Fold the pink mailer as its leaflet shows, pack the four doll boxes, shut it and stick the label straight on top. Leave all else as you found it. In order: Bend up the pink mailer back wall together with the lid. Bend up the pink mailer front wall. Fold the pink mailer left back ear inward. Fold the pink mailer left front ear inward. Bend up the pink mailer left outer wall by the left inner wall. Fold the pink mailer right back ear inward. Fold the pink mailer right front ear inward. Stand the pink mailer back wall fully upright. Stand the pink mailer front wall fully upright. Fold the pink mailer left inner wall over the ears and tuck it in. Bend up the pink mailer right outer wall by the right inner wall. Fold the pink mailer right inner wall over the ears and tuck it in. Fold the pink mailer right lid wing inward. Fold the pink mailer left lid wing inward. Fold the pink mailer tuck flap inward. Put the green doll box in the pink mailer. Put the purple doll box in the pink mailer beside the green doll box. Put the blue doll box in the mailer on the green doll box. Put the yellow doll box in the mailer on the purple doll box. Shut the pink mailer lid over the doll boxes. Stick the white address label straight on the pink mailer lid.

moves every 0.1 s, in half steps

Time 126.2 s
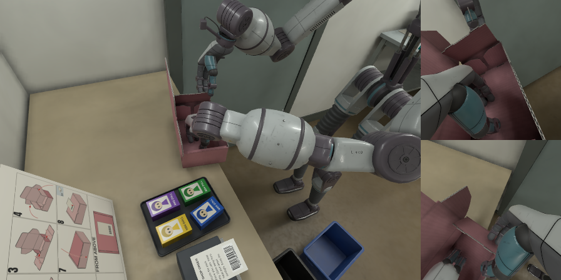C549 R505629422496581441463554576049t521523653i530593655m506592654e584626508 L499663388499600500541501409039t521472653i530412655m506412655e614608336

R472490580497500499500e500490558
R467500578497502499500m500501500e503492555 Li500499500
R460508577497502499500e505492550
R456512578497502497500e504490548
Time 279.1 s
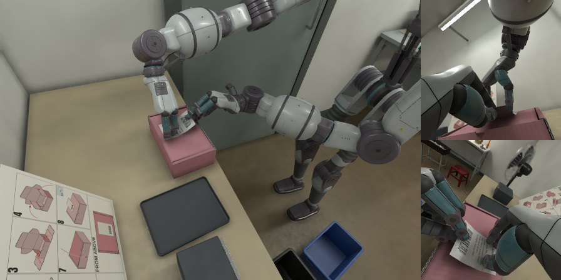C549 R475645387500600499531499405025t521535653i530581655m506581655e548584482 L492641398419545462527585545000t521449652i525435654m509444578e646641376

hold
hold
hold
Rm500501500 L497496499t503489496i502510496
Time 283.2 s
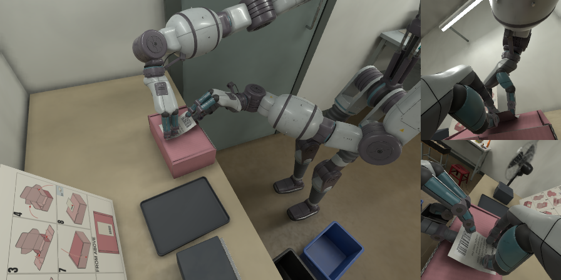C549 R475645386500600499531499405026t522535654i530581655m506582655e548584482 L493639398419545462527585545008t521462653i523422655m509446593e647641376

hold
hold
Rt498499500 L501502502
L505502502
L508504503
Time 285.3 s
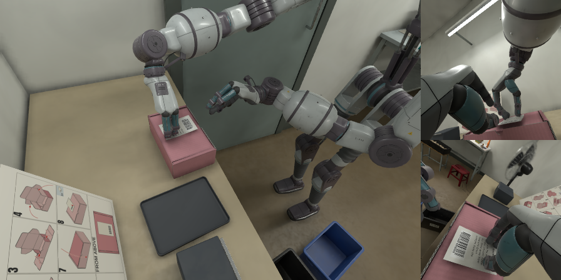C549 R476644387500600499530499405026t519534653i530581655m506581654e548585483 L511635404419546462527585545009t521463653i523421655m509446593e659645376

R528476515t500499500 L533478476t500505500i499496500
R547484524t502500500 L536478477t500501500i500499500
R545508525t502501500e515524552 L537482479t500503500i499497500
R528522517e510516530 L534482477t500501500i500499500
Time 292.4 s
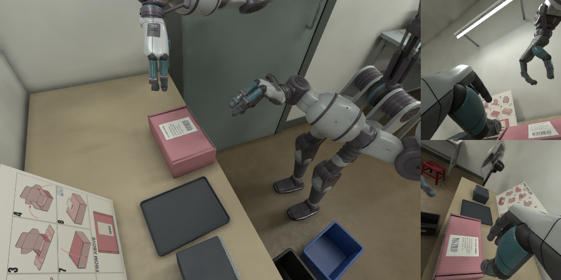C549 R470611404500600498505498400044t521526653i530591655m506591654e544577507 L528624393419545462527585545027t521475653i522410655m509446593e675645364

hold
hold
hold
hold
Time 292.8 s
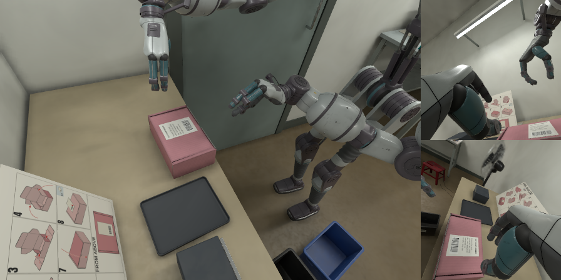C549 R470611404500600498505498400044t521526653i530591655m506591654e544577507 L528624393419545462527585545027t521475653i522410655m509446593e675645364

done
